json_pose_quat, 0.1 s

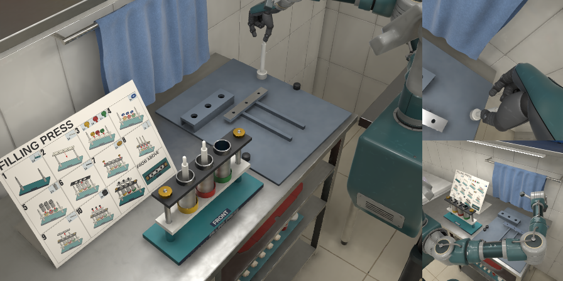R 652 -330 216, 0 0 -100, 100 -3 0, 16, tips 15 25 125, 15 68 126, 6 43 74, -10 40 66, -21 39 59. Base. Camera -121 808 1036, 48 -55 -68, -76 -65 -1
{"arm": {"position": [0.652, -0.330, 0.216], "rotation": [0.000, -0.716, -0.698, 0.003], "gripper": 0.016, "thumb": [0.015, 0.025, 0.125], "index": [0.015, 0.068, 0.126], "middle": [0.006, 0.043, 0.074], "ring": [-0.010, 0.040, 0.066], "little": [-0.021, 0.039, 0.059]}, "base": [0.000, 0.000, 0.000]}

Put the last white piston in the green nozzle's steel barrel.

{"arm": {"position": [0.670, -0.373, 0.209], "rotation": [-0.002, -0.713, -0.701, 0.002], "middle": [0.006, 0.044, 0.074]}}
